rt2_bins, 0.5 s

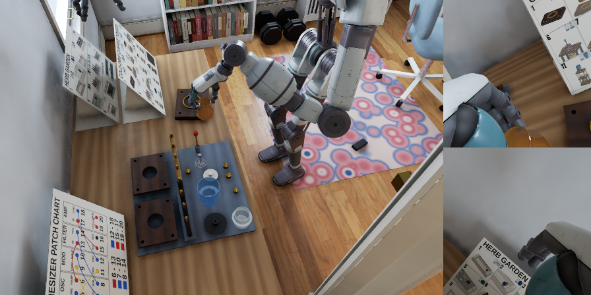R 817 -219 463, 0 0 -100, 100 0 0, 119, tips 21 -14 152, 30 130 154, 6 130 155. L 552 87 163, 3 0 -100, -100 -1 -3, 44, tips 21 -25 153, 33 -89 155, 9 -90 155. Base. Camera 881 1011 1162, -24 -55 -80, -91 41 -1

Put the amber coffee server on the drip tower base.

0 128 128 128 128 128 128 0 128 128 128 128 128 128 128 128 128 131 46 113 128 127 127 191 128 128 128 128 128 128 128 128 128 128 128 128
